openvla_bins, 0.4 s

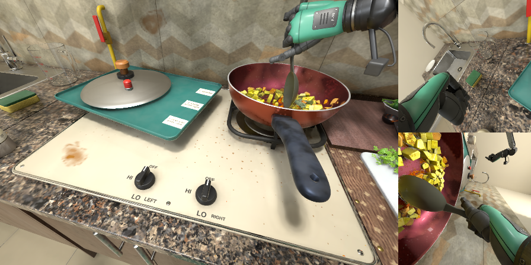R 232 -238 448, -3 -21 98, -100 1 -3, 0, tips 63 97 78, 23 46 56, 5 45 53, -12 43 49, -29 44 64. L -517 -178 373, 0 77 63, 70 45 -55, 0, tips 21 -44 81, 18 -48 124, 6 -44 74, -10 -40 66, -22 -38 60. Base. Head 0 24. Camera 304, 0 -76 -65

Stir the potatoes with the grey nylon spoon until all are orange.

128 128 128 128 128 128 0 128 128 128 128 128 128 128 128 128 128 128 128 128 128 128 128 128 128 128 128 128 0 128 128 128 128 128 128 128 128 128 128 128 128 128 128 128 128 128 128 128 128
